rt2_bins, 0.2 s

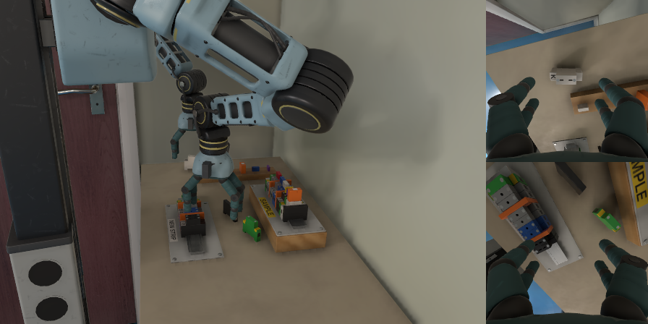R 236 -40 88, 0 1 -100, 81 -59 -1, 92, tips 19 -54 131, 19 54 131, -19 53 131, -19 -53 131. L 289 348 63, 0 0 -100, 93 -37 0, 92, tips 18 54 131, 19 -54 131, -19 -53 131, -19 53 131. Base. Camera -5 -832 542, 34 86 -39, 94 -35 3

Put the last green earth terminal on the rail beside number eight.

0 150 123 128 128 128 70 44 128 128 128 128 128 128 128 128 128 128 128 128 128 128 128 128 128 128 45 128 128 128 128 128 128 128 128 128 128 128 128 128 128 128
